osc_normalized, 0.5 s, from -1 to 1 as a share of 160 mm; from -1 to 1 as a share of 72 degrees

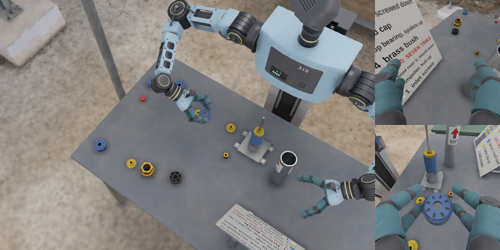R 333 -217 206, -17 84 -51, 98 20 0, 45, tips 19 -31 131, 19 31 131, -19 32 131, -19 -32 131. L 425 253 222, 48 -72 -50, -83 -56 0, 112, tips 19 66 131, 19 -66 131, -19 -66 131, -19 66 131. Base. Camera 923 154 1477, -35 -28 -89, -58 82 -3

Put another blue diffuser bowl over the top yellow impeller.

[-0.121, 0.583, 0.461, -0.002, 0.001, 0.206, 0.19, 0.000, 0.000, 0.000, 0.000, 0.000, 0.000, 0.000, -0.011, -0.007, 0.000, 0.007, -0.003, 0.001, 0.002, -0.001, 0.000, 0.000, 0.000, -1.00, 0.000, 0.000, 0.000, 0.000, 0.000, 0.000, 0.000, 0.000, 0.000, 0.000, 0.000, 0.000, 0.000, 0.000, 0.000]
